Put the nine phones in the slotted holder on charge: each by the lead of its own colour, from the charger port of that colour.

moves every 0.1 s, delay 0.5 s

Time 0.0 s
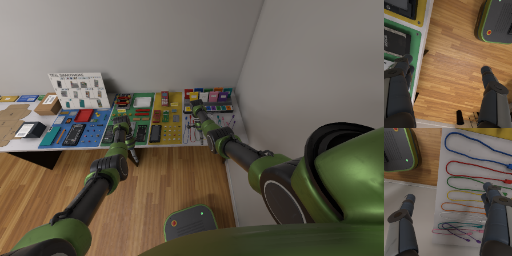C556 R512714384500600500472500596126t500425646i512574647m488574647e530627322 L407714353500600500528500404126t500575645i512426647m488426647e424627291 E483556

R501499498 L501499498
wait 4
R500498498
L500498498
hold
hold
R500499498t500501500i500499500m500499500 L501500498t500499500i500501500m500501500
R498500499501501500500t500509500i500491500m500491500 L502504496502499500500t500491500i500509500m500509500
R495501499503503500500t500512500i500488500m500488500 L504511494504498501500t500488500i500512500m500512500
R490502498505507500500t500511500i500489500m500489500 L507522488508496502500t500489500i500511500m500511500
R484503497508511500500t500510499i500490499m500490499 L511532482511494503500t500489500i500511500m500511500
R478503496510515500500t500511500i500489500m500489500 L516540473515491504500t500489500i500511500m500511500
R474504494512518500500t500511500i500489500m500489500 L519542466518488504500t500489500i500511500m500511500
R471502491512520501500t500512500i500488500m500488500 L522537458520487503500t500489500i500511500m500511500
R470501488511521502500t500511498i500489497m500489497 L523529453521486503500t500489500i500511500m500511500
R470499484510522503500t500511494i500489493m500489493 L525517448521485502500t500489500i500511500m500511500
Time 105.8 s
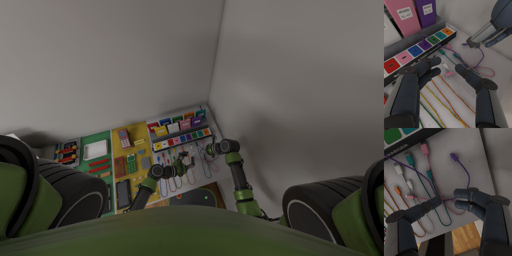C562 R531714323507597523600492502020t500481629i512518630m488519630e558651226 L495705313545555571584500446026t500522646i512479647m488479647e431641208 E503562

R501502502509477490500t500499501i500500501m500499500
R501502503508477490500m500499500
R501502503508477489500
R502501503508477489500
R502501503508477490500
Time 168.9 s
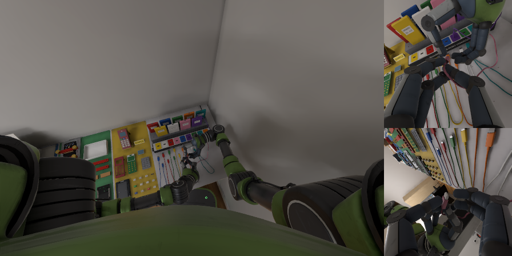C562 R492705314438556445569572496018t500482629i512517630m488517630e551650266 L493701306483557581593537493000t500498641i512487647m488512640e406644239 E503562

hold
hold
hold
hold
hold
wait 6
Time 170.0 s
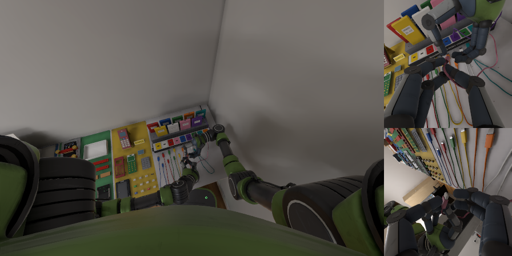C562 R493705314438556445569572496018t500482629i512517630m488517630e551650267 L493701306483557581593537493000t500498641i512487647m488512640e406644239 E503562

hold
hold
hold
hold
hold
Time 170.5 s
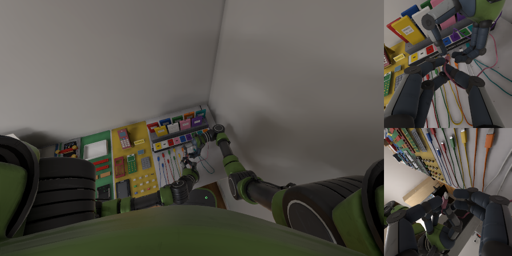C562 R493705314438556445569572496018t500482629i512517630m488517630e551650267 L493701306483557581593537493000t500498641i512487647m488512640e406644239 E503562

hold
hold
hold
hold
hold
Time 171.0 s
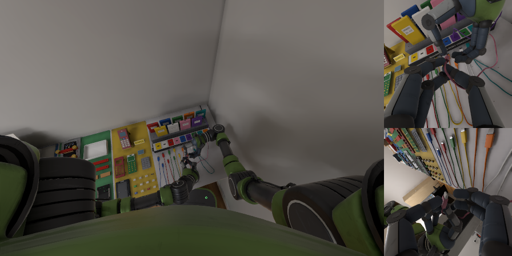C562 R493705314438556445569572496018t500482629i512517630m488517630e551650267 L493701306483557581593537493000t500498641i512487647m488512640e406644239 E503562

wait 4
R499499499502499502500
R498499499504498504500
R495500498507497508500
R494500497509497511500
R494500497509497511500
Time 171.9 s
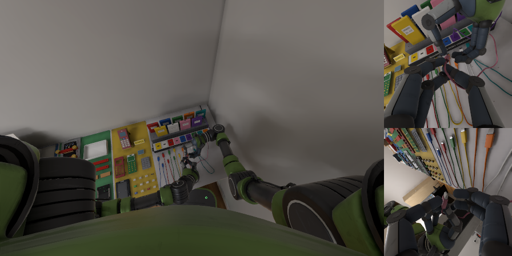C562 R493705314438556445569572496018t500482629i512517630m488517630e551650267 L493701306483557581593537493000t500498641i512487647m488512640e406644239 E503562

R495500497508498509500
hold
hold
hold
R500499499t500504500i500496500m500496500
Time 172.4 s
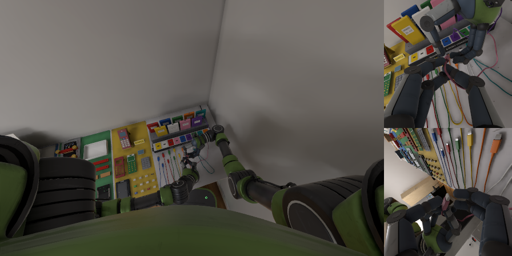C562 R491705314434554448561579504018t500482629i512517630m488517630e551650268 L493701306483557581593537493000t500498641i512487647m488512640e406644239 E503562

Rt500505500m500495500
Ri500496500
Rt500505500i500496500m500495500
Rt500505500i500496500m500495500
Rt500505500i500496500m500495500
Rt500505500i500495500m500495500
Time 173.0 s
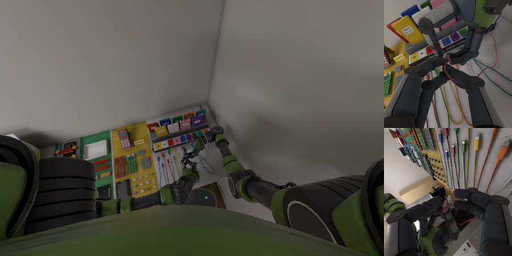C562 R490705314432553450558581508015t500483629i512516630m488516630e551650268 L493701306483557581593537493000t500498641i512487647m488512640e406644239 E503562

Rt500499500m500501500
Ri500495501m500501500
Rt500502499i500500499m500498499
Rt500505498i500499499m500496499
hold
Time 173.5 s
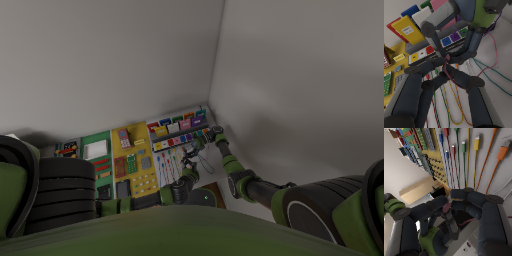C562 R490705314432553450558581508003t500490630i512510630m488509631e551650268 L493701306483557581593537493000t500498641i512487647m488512640e406644239 E503562

Rt500503499m500497499
hold
hold
Rt500503498m500497498
hold
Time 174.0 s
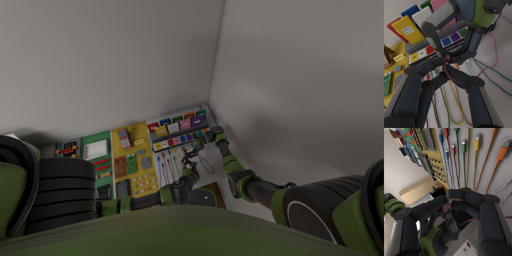C562 R490705314432553450558581508001t500491629i512508630m488509631e551650268 L493701306483557581593537493000t500498641i512487647m488512640e406644239 E503562

hold
hold
hold
Rm500496498
hold
hold
hold
hold
hold
Rt500503498
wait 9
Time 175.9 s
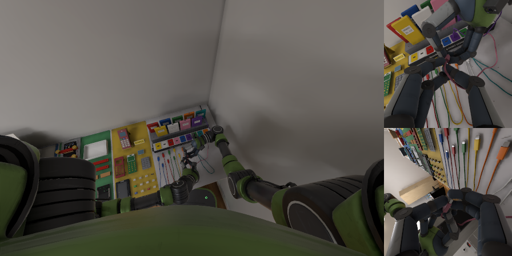C562 R490705314432553450558581508000t500491629i512508630m488509631e551650268 L493701306483557581593537493000t500498641i512487647m488512640e406644239 E503562

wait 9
Lt500476481i500529484m500512491
Lt500492493i500517492m500496499
Lt500514502i500500498m500478505
Lt500524505i500492500m500473506
Lt500527505i500490500
Rt500502499i500500501 Lt500529506i500490501m500473508
Lt500514503i500495501m500480505
Lt500501500i500499500
Lt500496500i500501500
hold
hold
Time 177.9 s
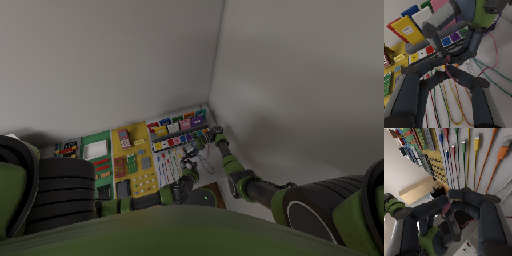C562 R490705314432553450558581508000t500491629i512508630m488509631e551650268 L493701306483557581593537493013t500517644i512481646m488493644e406644239 E503562

hold
L500500500500501501500
L499500501501502503500
L497500502501505506500
L496500504502507508500
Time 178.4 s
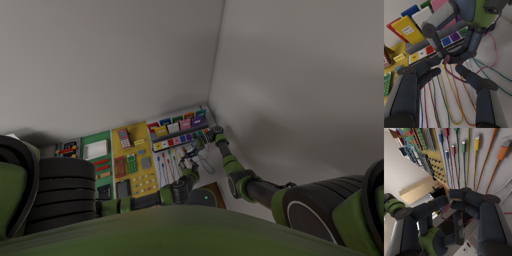C562 R490705314432553450558581508000t500491629i512508631m488509631e551650268 L493701306483557581593537493026t500522645i512479646m488479647e406644239 E503562

L496501504501507508500
L497501503501506507500
hold
hold
hold
Lt500496500m500504500
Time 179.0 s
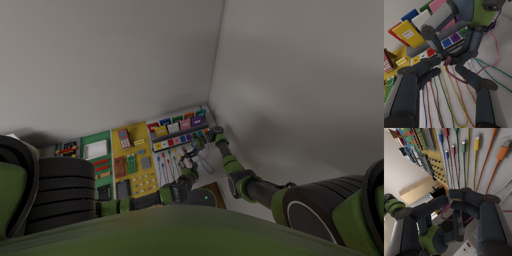C562 R490705314432553450558581508000t500491629i512508631m488509631e551650268 L492702307484554582589544488026t500522645i512479646m488479647e406643237 E503562

Lt500495500m500505500
Lt500495500i500499500m500505500
Lt500495500m500505500
Rt500502500i500499499 Lt500495500m500505500
Lt500494500m500505500
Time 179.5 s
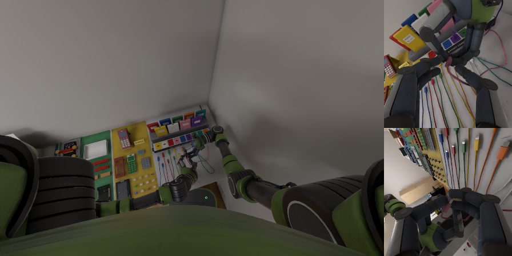C562 R490705314432553450558581508000t500491629i512508631m488509631e551650268 L492702308485553583587547486026t500522645i512478646m488479647e406643236 E503562

Lt500494500m500505500
Lt500498499m500505500
Rt500503498m500496497 Lt500499499m500505500
Ri500499499 Lm500506500
Lm500506500
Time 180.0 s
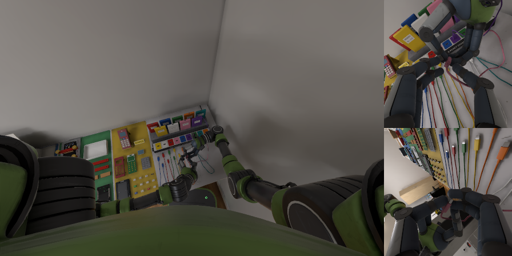C562 R490705314432553450558581508000t500491630i512508631m488509631e551650268 L492702308485553583587547486017t500516646i512477647m488487647e406643237 E503562

Lm500506500
Lm500506500
Lt500493498i500505499m500504498
Lt500499499i500503500m500503499
R500500499500500501500 Lt500496499m500503499
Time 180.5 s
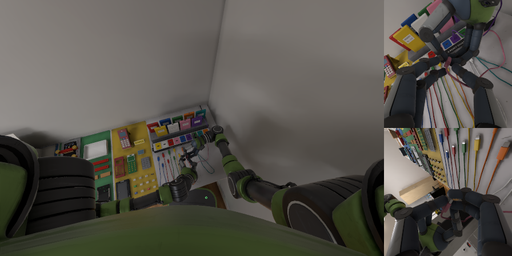C562 R490705314432553450558581508000t500491629i512507630m488509631e551650268 L492702308485553583587547485013t500516646i512477647m488494647e406643236 E503562

Lt500495498i500504499m500504499
Lt500494498
R501499498 Li500505499
hold
hold
